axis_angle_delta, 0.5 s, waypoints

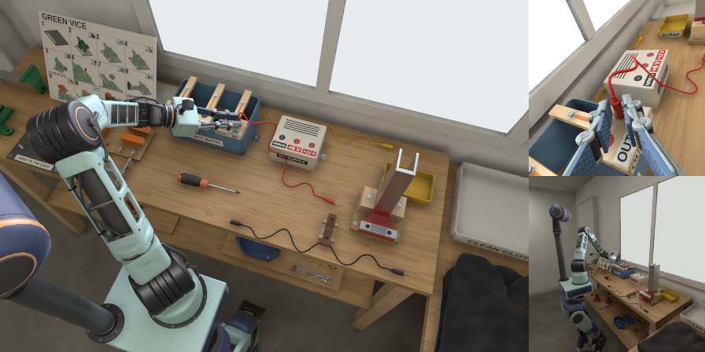R 543 41 158, 51 -73 -45, -83 -55 -5, 18. Base. Camera -104 -283 1091, 46 16 -87, 31 -95 -1

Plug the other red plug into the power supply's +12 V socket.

position: -0.4 0.5 0.3; rotation: 0.70 -0.67 -0.24 0.1; gripper: 3.1
base: 0.0 0.0 0.0
